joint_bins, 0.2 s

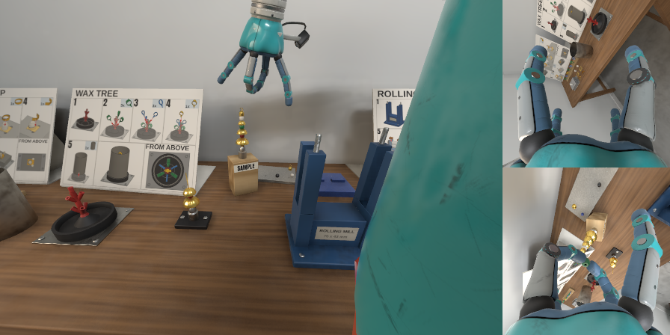R joints 52 99 -39 127 -90 84 121, 386 -418 263, 27 -11 -96, -23 96 -18, 7, tips 0 -10 111, 79 0 120, 0 10 111, -87 0 116. L joints 20 87 0 144 -98 51 -92, 386 241 323, 62 -54 -57, -78 -49 -38, 126, tips 0 73 123, 73 0 123, 0 -73 123, -73 0 123. Torso joints 441. Base. Head -53 26. Camera 131 -73 285, 55 -71 -44, -79 -61 0

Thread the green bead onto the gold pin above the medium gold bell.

150 96 119 122 135 150 142 0 128 128 128 128 128 128 128 128 128 128 128 128 126 128 128 129 127 127 128 255 128 128 128 128 128 128 128 128 128 128 128 128 130 128 128 128 128 128
